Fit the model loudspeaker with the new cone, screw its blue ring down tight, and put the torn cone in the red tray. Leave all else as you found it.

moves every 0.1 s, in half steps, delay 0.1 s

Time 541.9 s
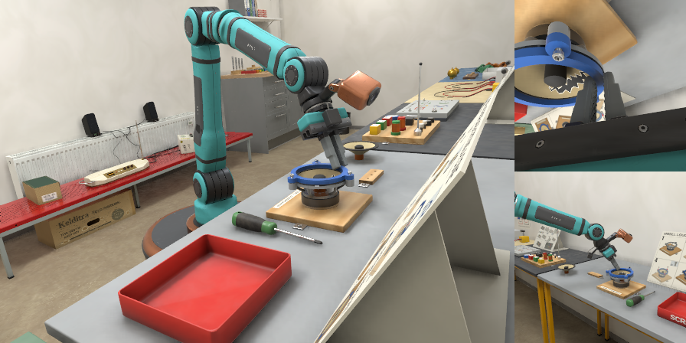C517 R544563452524585453589500546010

R499488502
R499484502
R499486502
hold
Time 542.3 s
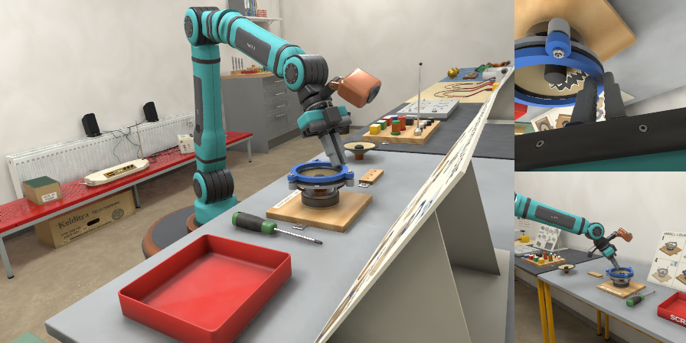C517 R544561452524585453589500546010

hold
hold
R499486502
R499474502500498500500
R499454509
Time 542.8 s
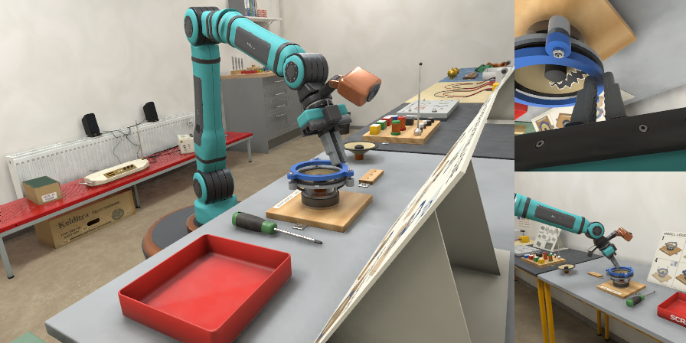C517 R544560452524585453589500546010

R501440517500496500500
R503434531500494500500
R507436543498492499500
R509450559500490500500
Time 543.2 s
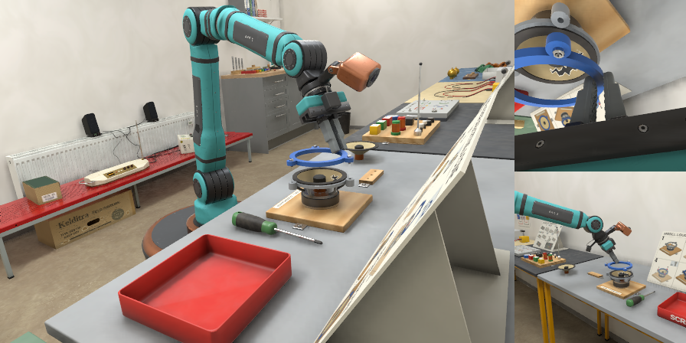C517 R545551455525585454588500548010

R510462572500490500500
R512484587500490500500
R514500598500490500500
R516518611500490500500
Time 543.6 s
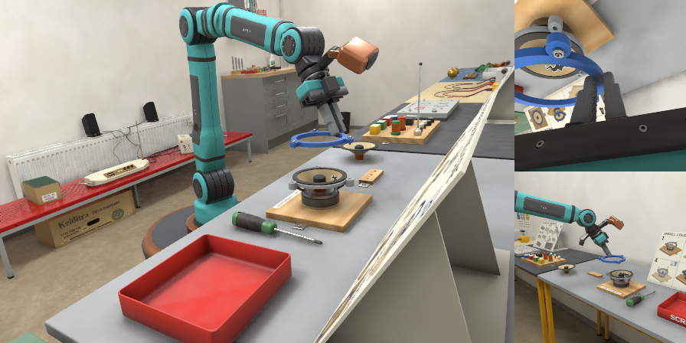C517 R547546467528585455585500553010

R516528618500490500500
R516540621501490498500
R515546615501490498500
R513556604503490499500
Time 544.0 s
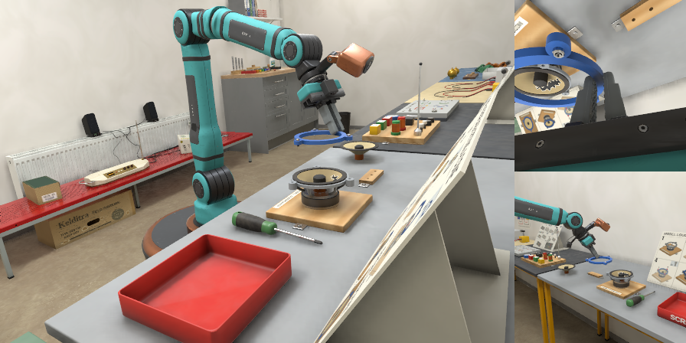C517 R550551486530585456582500557010

R512564591502490501500
R511574577502490501500
R509582563500490500500
R505584547501490498500
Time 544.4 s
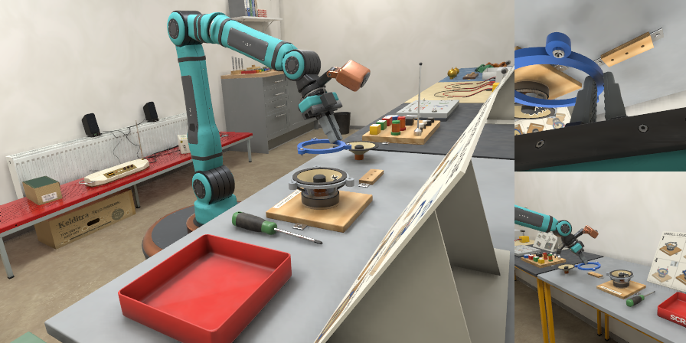C517 R552562501532585459579500562010

R504580534
R501564520
R500546512500498500500
R498524506500498500500
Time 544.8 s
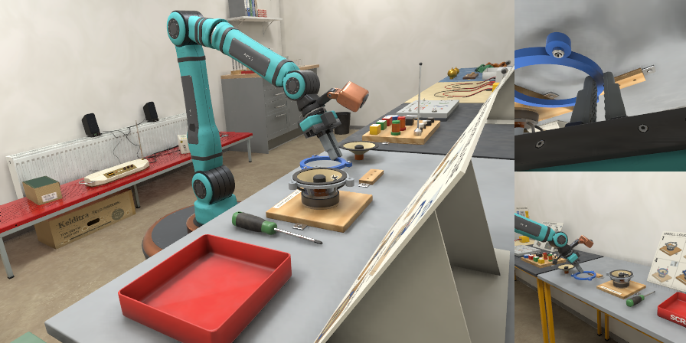C517 R553575506534585460576499565010

hold
R499502502
hold
hold
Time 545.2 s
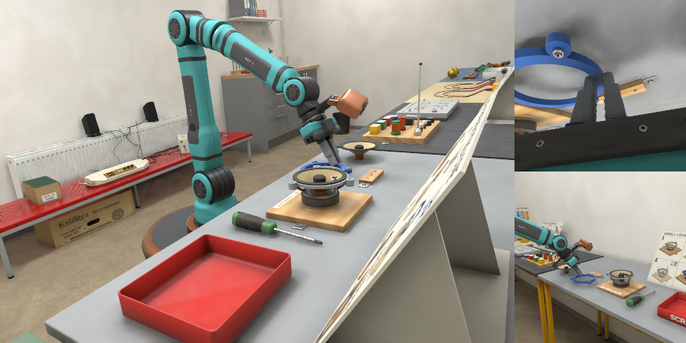C517 R553578506535585461576499565010

hold
R500500500
R500506500
R500514500
R497520501
R497520501
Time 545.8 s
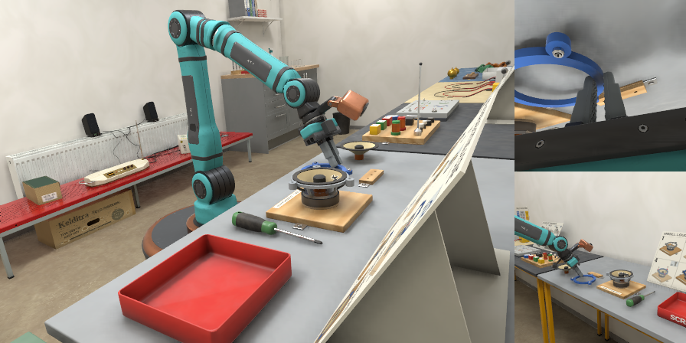C517 R553579506535585461576499565010

R497518501
R499512502
R499508502
hold
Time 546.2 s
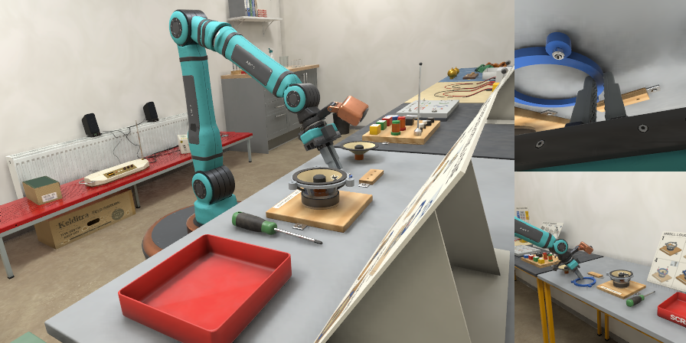C517 R553583506535585461576499565010

R499500502500500500520
hold
hold
hold
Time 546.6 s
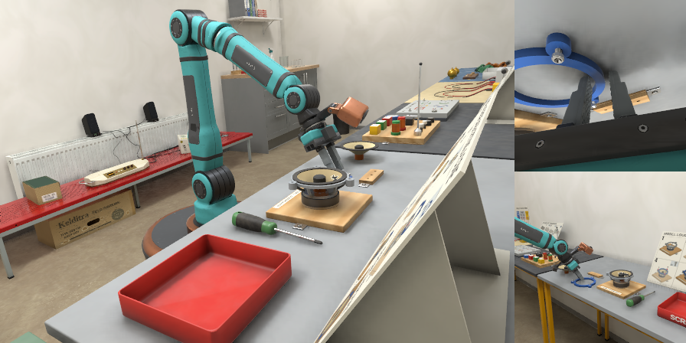C517 R553583506535585461576499565030

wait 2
R495490504
R490480508
R482460505
R473446497500502500500
